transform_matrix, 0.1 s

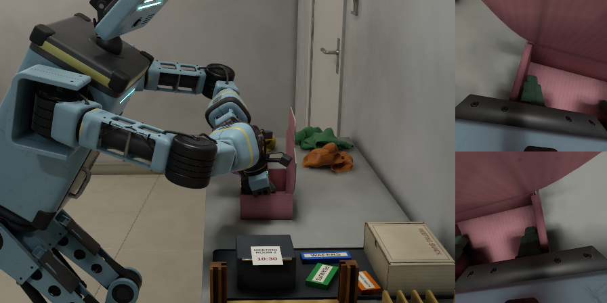R 548 -37 17, 31 10 -95, 7 -99 -8, 0. L 547 123 22, 57 14 -81, 12 -99 -9, 0. Base. Camera 552 -1576 662, -7 95 -30, 100 7 0
right matrix: 0.948 0.073 0.309 0.548 0.044 -0.994 0.102 -0.037 0.315 -0.084 -0.945 0.017; gripper: 0.000
left matrix: 0.815 0.124 0.566 0.547 0.053 -0.989 0.141 0.123 0.577 -0.085 -0.812 0.022; gripper: 0.000
base: 0.000 0.000 0.000

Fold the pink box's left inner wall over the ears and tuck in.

right matrix: 0.952 0.073 0.299 0.548 0.045 -0.994 0.099 -0.038 0.304 -0.081 -0.949 0.006
left matrix: 0.804 0.123 0.583 0.550 0.056 -0.990 0.131 0.123 0.593 -0.072 -0.802 0.006
